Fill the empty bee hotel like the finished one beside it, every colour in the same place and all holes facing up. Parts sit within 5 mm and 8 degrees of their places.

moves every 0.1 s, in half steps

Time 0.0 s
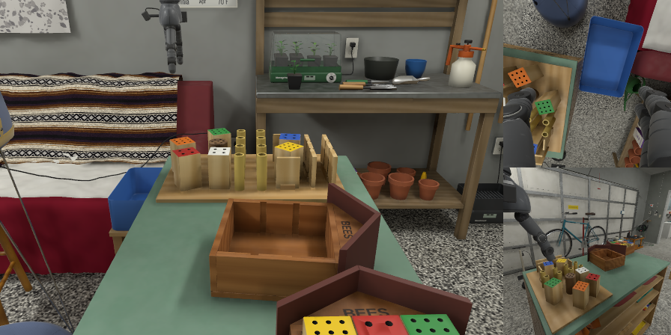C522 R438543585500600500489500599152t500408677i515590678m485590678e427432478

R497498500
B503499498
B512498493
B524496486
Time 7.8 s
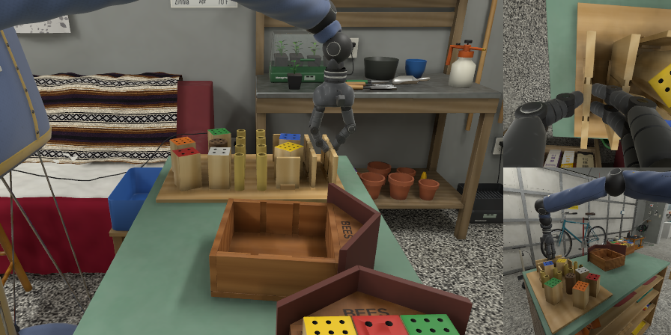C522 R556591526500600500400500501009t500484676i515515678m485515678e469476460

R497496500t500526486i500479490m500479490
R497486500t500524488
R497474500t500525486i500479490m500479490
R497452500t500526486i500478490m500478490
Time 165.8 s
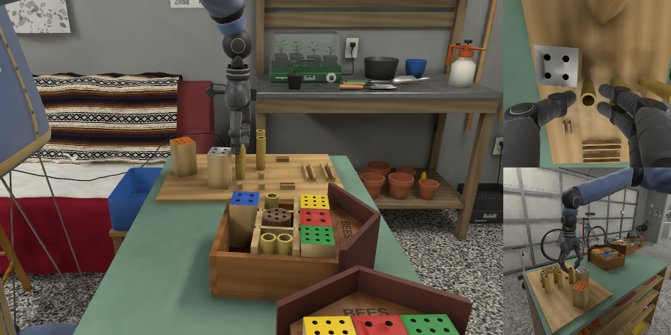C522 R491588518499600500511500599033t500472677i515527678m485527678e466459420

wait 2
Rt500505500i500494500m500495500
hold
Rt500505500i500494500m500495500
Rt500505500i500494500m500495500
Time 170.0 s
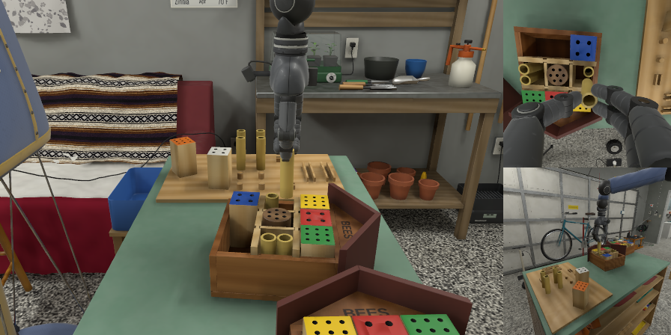C522 R517563437499600502511498599014t500481675i515515677m485520677e441447362

R499522502
R499522502
R497522503
R497522503e507512501
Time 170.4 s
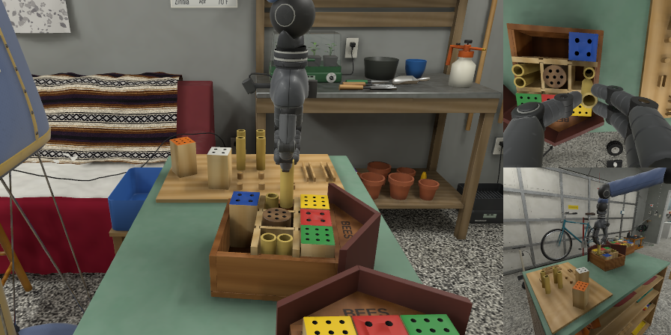C522 R517569437499600502511498599014t500481675i515515677m485520677e443451361

R497526503
R499528504
R500534503
R500536503502500501500
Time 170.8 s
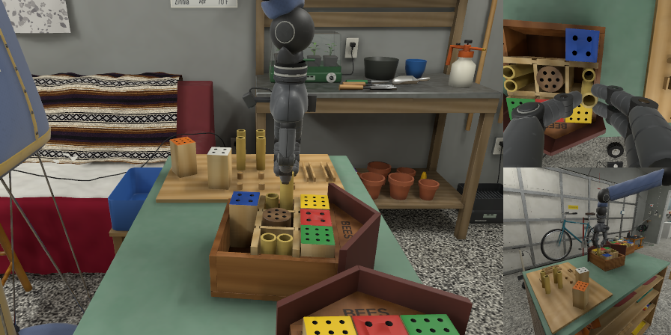C522 R517575437499600502511499599014t500481675i515515677m485520677e444454362

R499538502
R499534502
R497524503e507514501
R496516502
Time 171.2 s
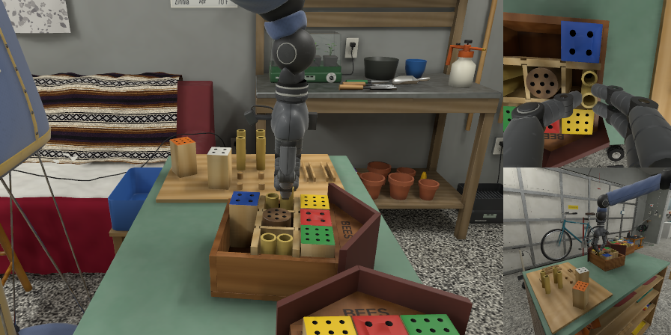C522 R517584437498600502511498599014t500481675i515515677m485520677e447458362

hold
hold
R499498502
hold
hold
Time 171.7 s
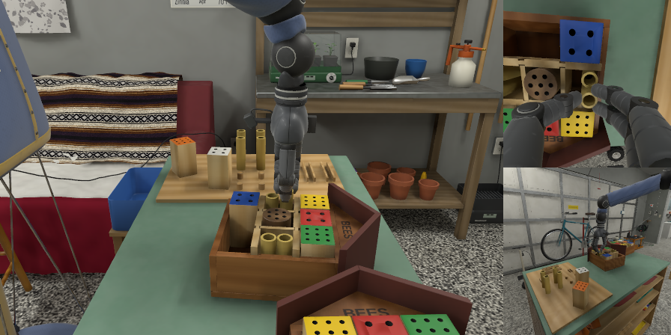C522 R517585437498600502511498599013t500481675i515515677m485520677e447459362

hold
Rt500508497i500496499m500492497
Rt500501500i500499500m500499500
Rt500499500i500501500m500501500
Rt500498500i500503500m500503500
Rt500497500i500504500m500504500
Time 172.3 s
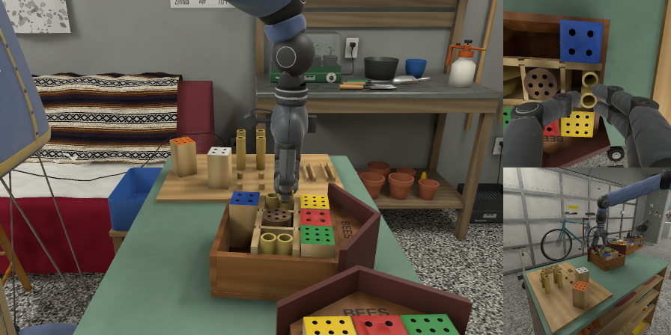C522 R517585437498600502511498599018t500479676i515516677m485522678e447459362

Rt500494500i500509501m500505500
R497498503t500494500i500511501m500505500
Ri500508501m500502500
Ri500503500
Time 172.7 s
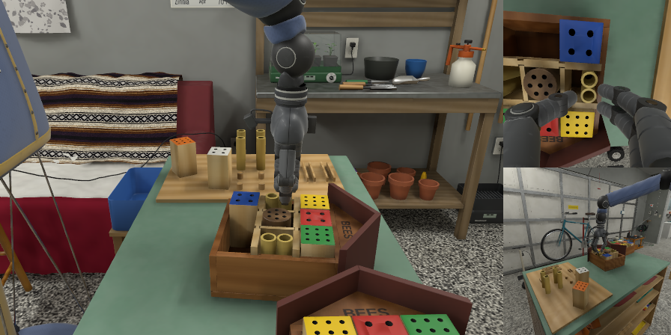C522 R517585437498600502511498599032t500473676i515526678m485527678e447459362

hold
R499492502
R499482502
R496468507
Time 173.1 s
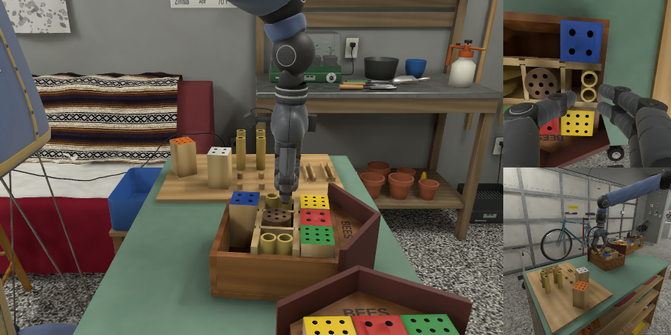C522 R517583437498600502511498599032t500472676i515527677m485527678e446458362

R496452517t500500501i500500501
R492450540500496500500
R489462572498490499500e517478548
R487478596498484499500e528482566
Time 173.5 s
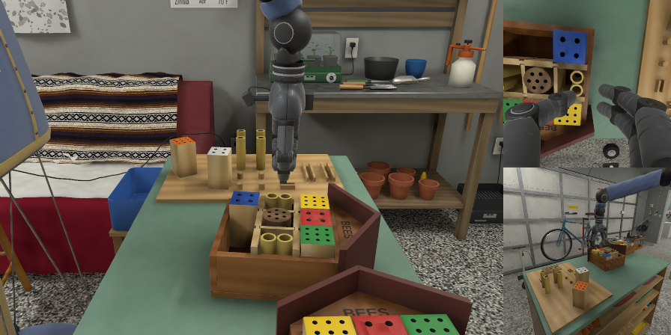C522 R516575443499600503509497600032t500472677i515527678m485527678e447453367

R488490605500478500500e533490572
R488496605500474500500e534494575
R488498602498472499500e531496578
R486496603498472499500e530498580
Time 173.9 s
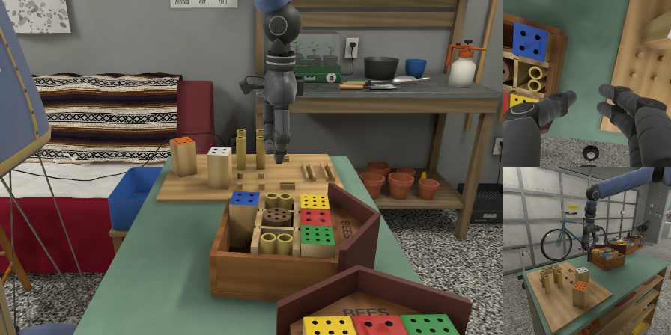C522 R514574468499600501489499599032t500472677i515527678m485527678e454450383

R486496603500472500500e527498580
R485496605500474500500e526500582
R485498605500474500500e523500585
R486498603501472498500e519500586
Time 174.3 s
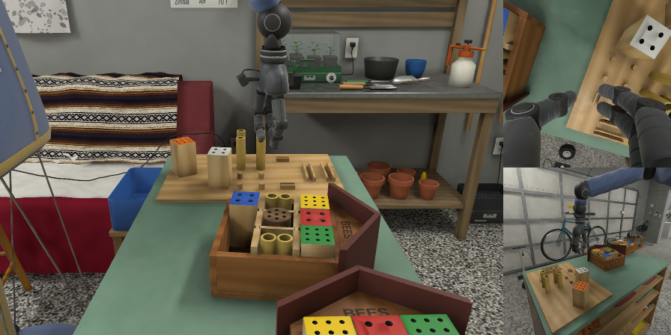C522 R511574490498600500469499595032t500472677i515527678m485527678e459448402

R486498603501472498500e516500587
R486498603500474500500
R486498603498474499500
R486500603500474497500
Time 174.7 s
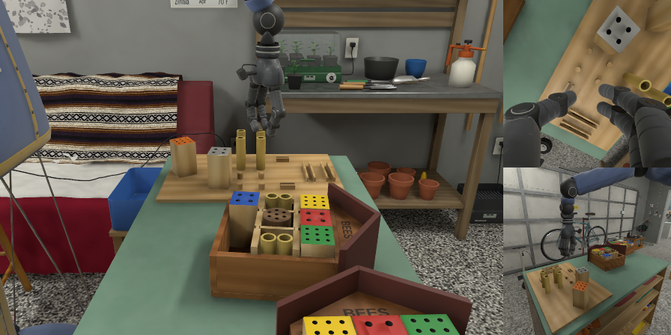C522 R509574510498600499453500588032t500472677i515527678m485527678e462448422

R486504603501476498500e505506590
R490512590501480498500
R491522573501488498500
R491526548501494498500
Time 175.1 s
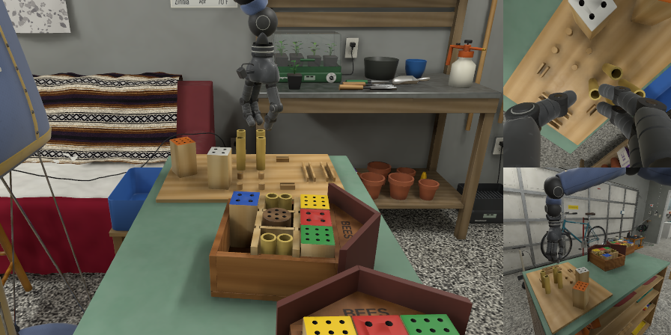C522 R507577532499600499438500579032t500472677i515527678m485527678e463450439

R496522523
R496514507
hold
hold
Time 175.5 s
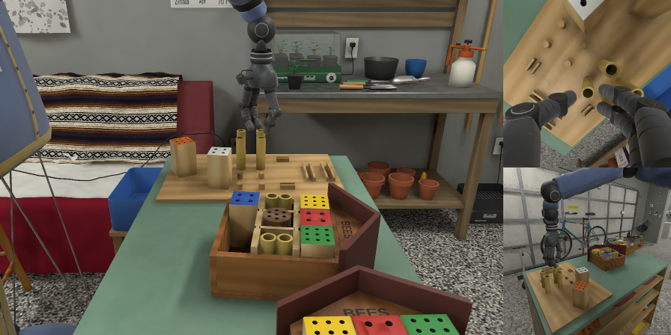C522 R507581535500600499438500578032t500472677i515527678m485527678e464452442

hold
hold
R500506503
R500514503
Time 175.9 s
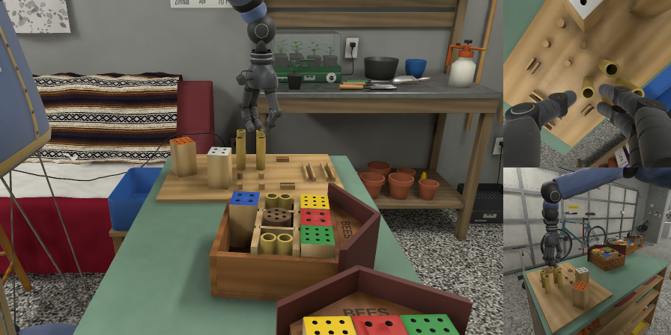C522 R507582535500600500438500578032t500472677i515527678m485527678e464453442

R499526502
R499530502
R499528502
R497518503
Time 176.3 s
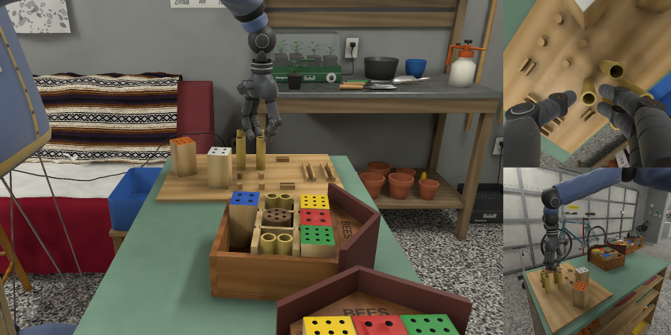C522 R507588535500600500438500578032t500472677i515527678m485527678e466457442

R497508503
hold
hold
Rt500505500i500495500m500497501
Rt500506500i500494500m500490501
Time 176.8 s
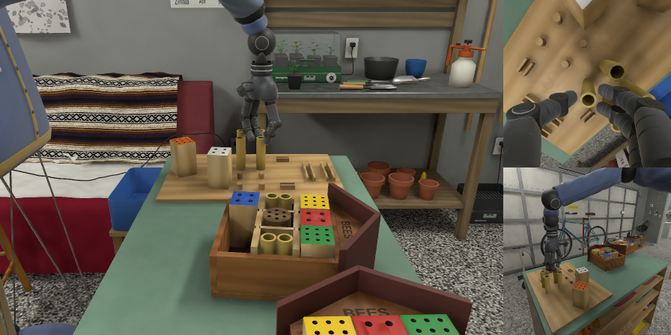C522 R507589535500600500438500578028t500475677i515524678m485525678e466458442

Rt500506500i500494500m500495500
Rt500506500i500494500m500494500
Rt500509497i500493498m500493498
Rt500518492i500486494m500485494
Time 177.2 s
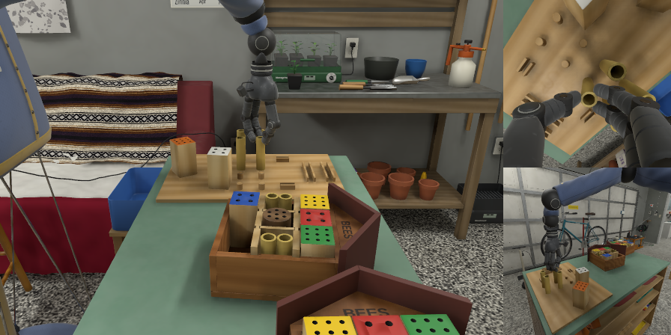C522 R507589535500600500438500578016t500480677i515518678m485519679e466458442

R497496500t500520491i500485494m500483493
R497488500t500516493i500489496m500486494e498494506
R499476502t500515494e493486505
R499454502i500491497e490476502
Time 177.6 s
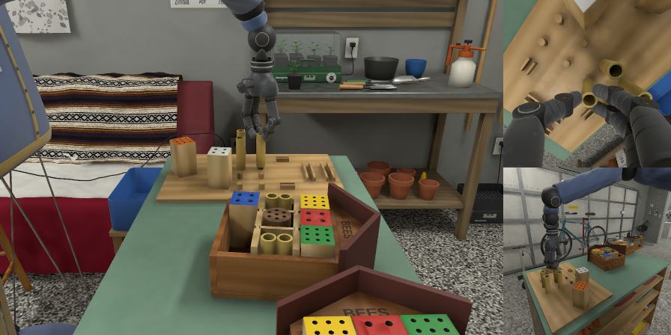C522 R507585535500600500438500578014t500481676i515517677m485519678e465456442

R496434499e487468497
R496414492499496502500e479454490
R497406482499492502500e476446482
R498408459500488500500e474444465
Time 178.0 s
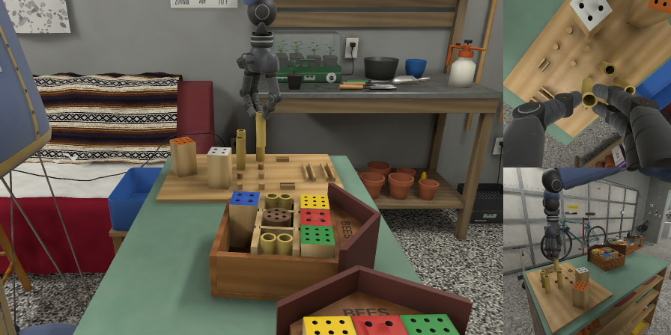C522 R507567532500600500435500576014t500481676i515517677m485519678e460445439

R499420436500486500500e474448447
R500444416499484502500e478462432
R500466406499482502500e482472425
R501486399500480503500e484482419
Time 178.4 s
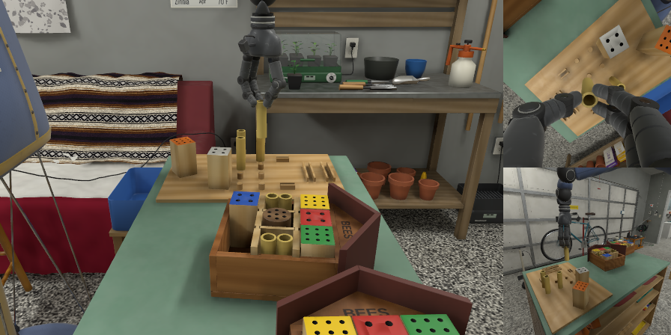C522 R507557513500600500425500567014t500481676i515517677m485519678e455435424

R500494398500480503500e484486419
R498496397499480502500
R498498399499480502500
R500498398499480502500
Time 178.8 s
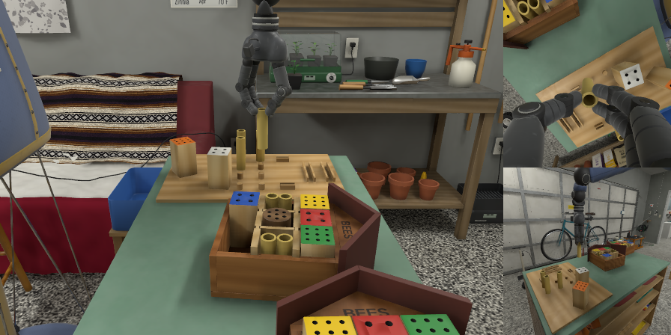C522 R507557490498600500416499554014t500481676i515517677m485519678e450432405

R500496398500482500500e472490427
R500496398498482499500
R498496397497480500500
R500498398499480502500e479514422
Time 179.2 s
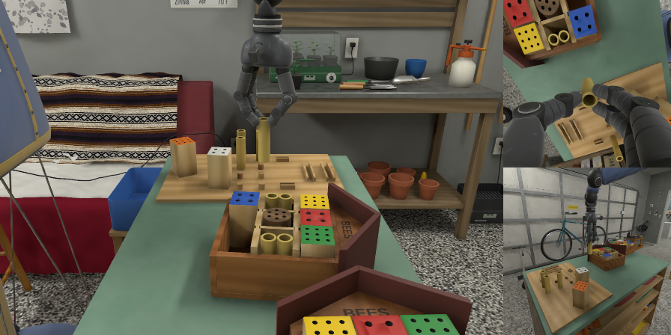C522 R507556467499600500409499541014t500481676i515517677m485519678e443430388

R498500397499482502500e483528415
R501498396499482502500
R501496396499480502500
R498496399497480500500e475528424
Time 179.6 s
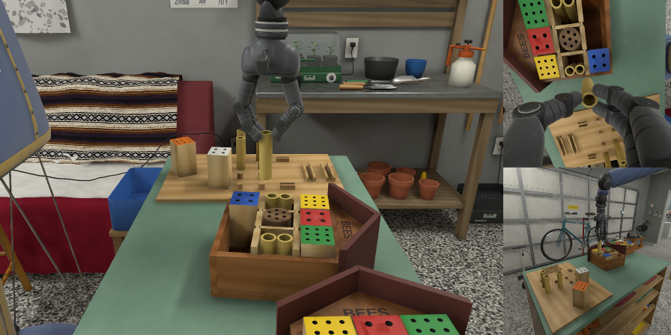C522 R508557444498600500404498528014t500481676i515517677m485519678e437433371

R497496398497482500500e475532424
R498498397499482502500e470518436
R501496399499482502500e467508446
R500498406497486500500e469508453
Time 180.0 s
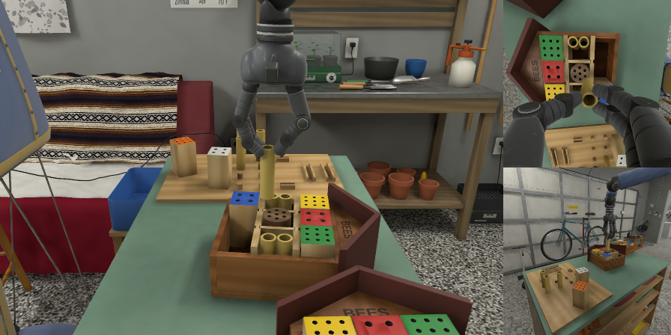C522 R508556424497600500401497516014t500481676i515517677m485519678e430437355

R498502415497492500500e472510458
R500502432498496499500e477510465
R500506448e485512474
R499512470
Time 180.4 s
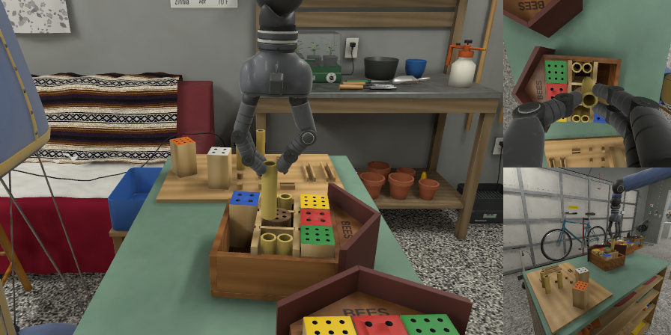C522 R508558407497600499401497512014t500481676i515517677m485519678e424439347

R499516492
R497510503
hold
hold
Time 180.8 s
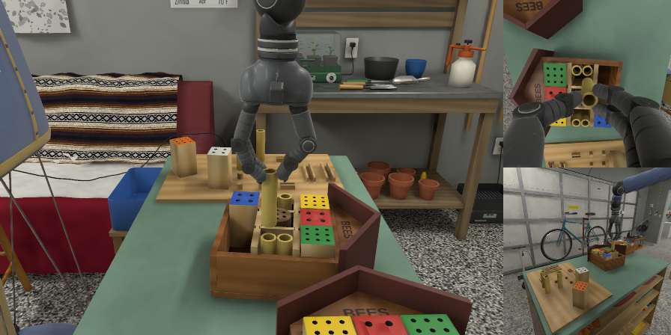C522 R508561406497600499401497512014t500481676i515517677m485519678e424440347

hold
R497502503
R499510504
R499516504
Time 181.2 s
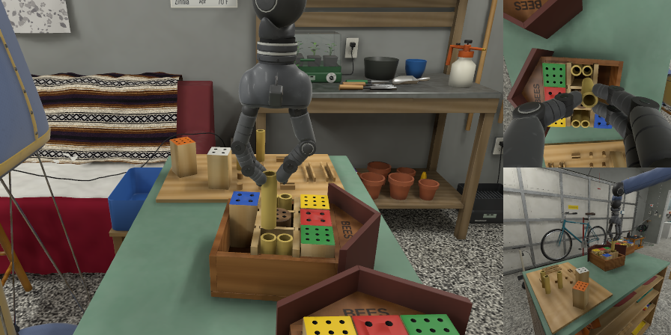C522 R508562406497600499401497512014t500481676i515517677m485519678e425441347

R497516503
R496516502
R497518500e512530489
R499526502e515546482
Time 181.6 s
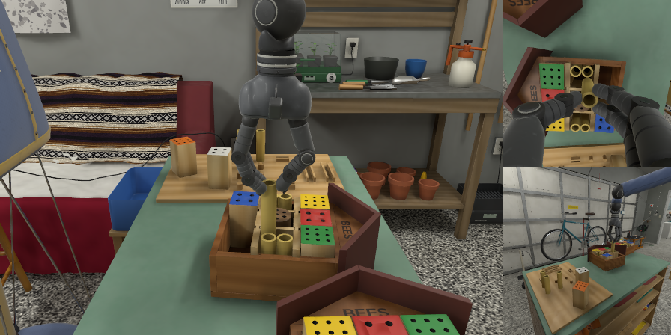C522 R508567406497600499401497512014t500481676i515517677m485519678e426444345

R497534500e516544484
R496542502e515536492
R497546503e514530496
R497548503e514530496
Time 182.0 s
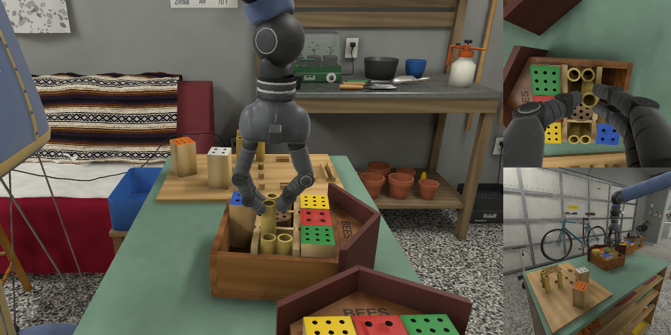C522 R508577406497600499401497512014t500481676i515517677m485519678e429451343

R496546502
R496536502
R497522503e508530491
R499508502e505524491
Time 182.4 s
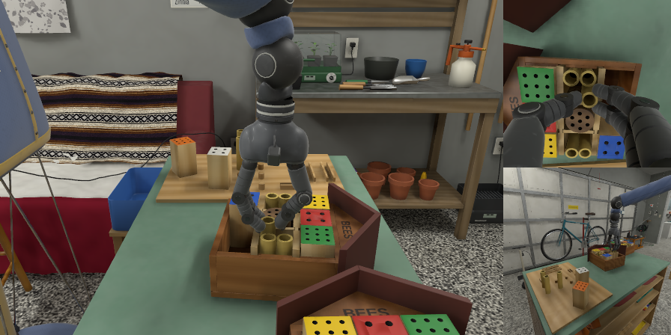C522 R508584406497600499401497512014t500481676i515517677m485519678e431457343

hold
hold
hold
Rt500511496i500493498m500489496
Rt500504499i500498500m500496499
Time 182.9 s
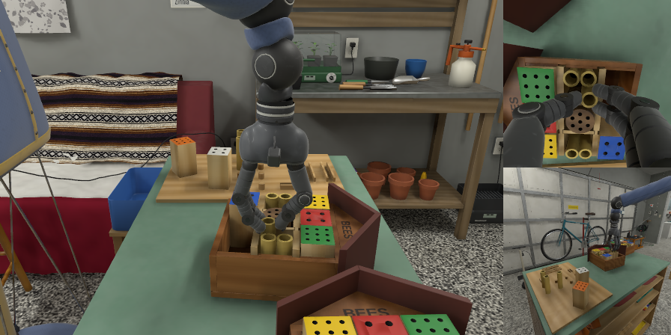C522 R508585406497600499401498512014t500481676i515517677m485519678e431458342

Rt500499500i500501500m500501500
Rt500498500i500502500m500502500
Rt500497500i500503500m500503500
Rt500497500i500504500m500503500
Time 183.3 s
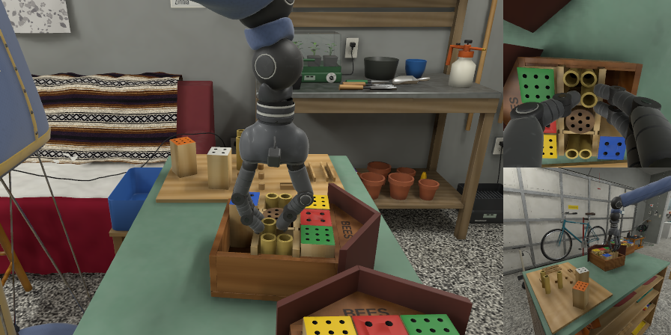C522 R508585406497600499401498512021t500478677i515520678m485522678e431458342

hold
Rt500498500i500503500
Rt500498500
hold
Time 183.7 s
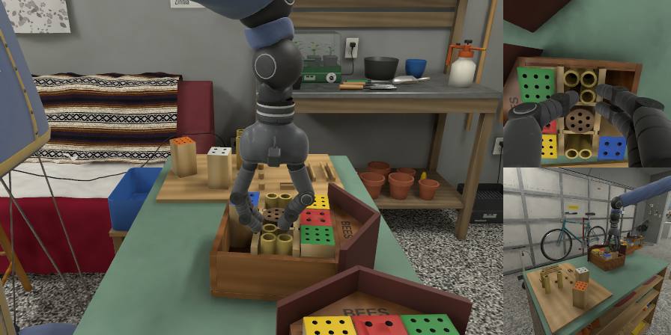C522 R508584406497600499401498512026t500475677i515523678m485524678e431458342

R496496502i500501500
R496486502t500499500
R496474505
R494458516
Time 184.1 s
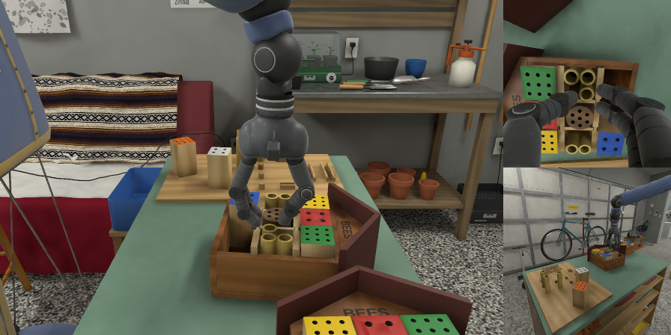C522 R507581407497600499401498512027t500474677i515524678m485524678e431457342

R489446532500504500500
R481456560500514500500
R475474583500524500500e521490531
R473488585500532500500e527498533
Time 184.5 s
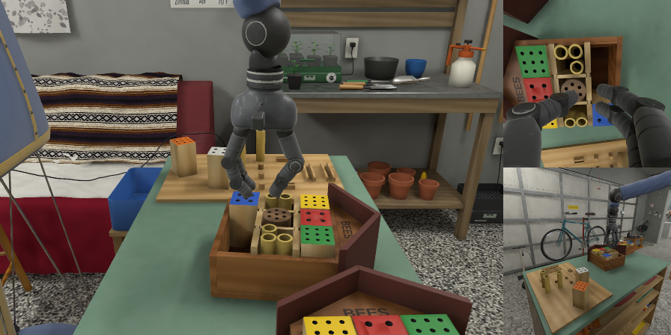C522 R504574418498600499402498521027t500474677i515524678m485524678e432453346

R474494580500536500500e527506527
R474498575500538500500e525506526
R475498573500538500500e525504529
R477496574501538498500
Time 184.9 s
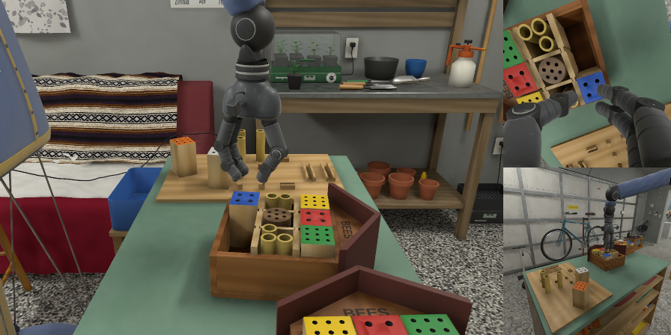C522 R499574436498600499414499551027t500474677i515524678m485524678e438452353

R477498574501536498500
R477498574502536501500
R477498574502538501500e529506537
R477498574500538500500
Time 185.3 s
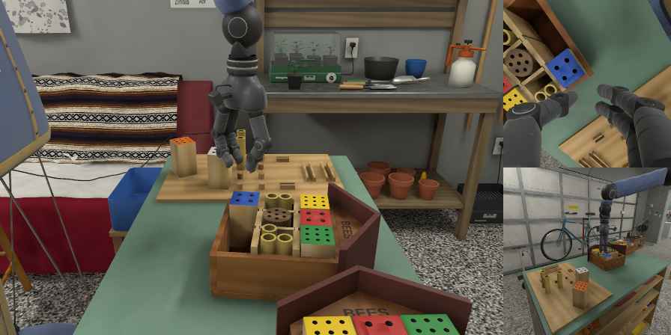C522 R494574452498600500432499573027t500474677i515524678m485524678e444453361

R475496576501536498500
R475498573501536498500
R475496573500538500500e527506546
R477498574500538500500e527504552
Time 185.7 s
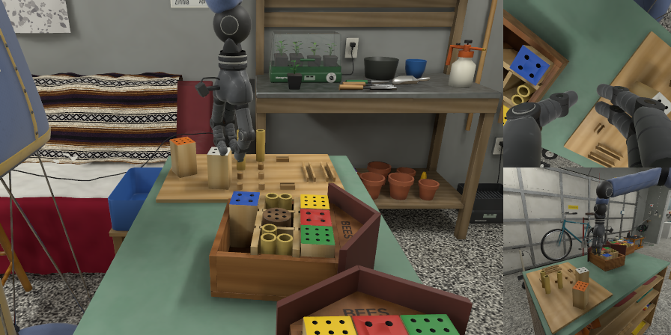C522 R489574468499600500454500589027t500474677i515524678m485524678e450454371

R475498576500538500500
R475498576500536500500e525498555
R477496574500536500500e516476565
R475496573500538500500e514478564
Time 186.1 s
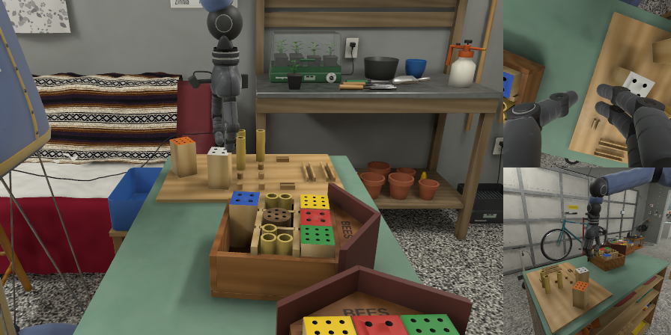C522 R485574482499600499477500597027t500474677i515524678m485524678e455451385

R475498576500538500500e519498558
R476502579500536500500e524510559
R476506579500534500500
R477516574500526500500
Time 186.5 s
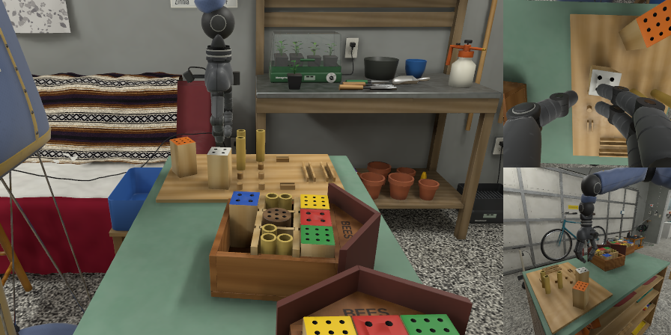C522 R480575501499600499507501600027t500474677i515524678m485524678e460451399

R480524564501516498500
R485528540501508498500
R493522518
R496510505
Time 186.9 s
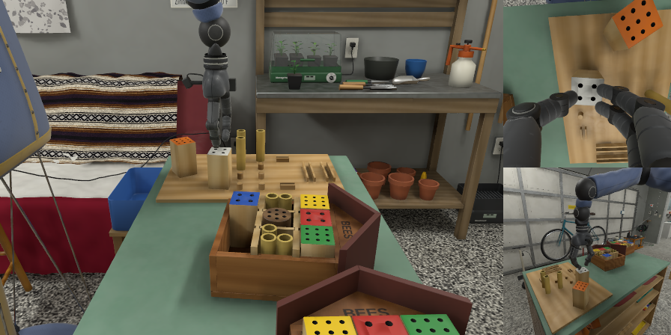C522 R478580508500600499513501599027t500474677i515524678m485524678e463456408

hold
hold
R497498503
hold
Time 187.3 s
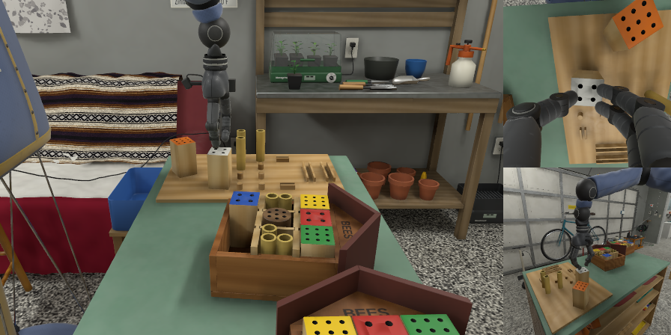C522 R478580508500600500513500599027t500474677i515524678m485524678e464456407

hold
Rt500492500i500509500m500509500
Rt500483500i500517500m500517500
Rt500480500i500520500m500520500
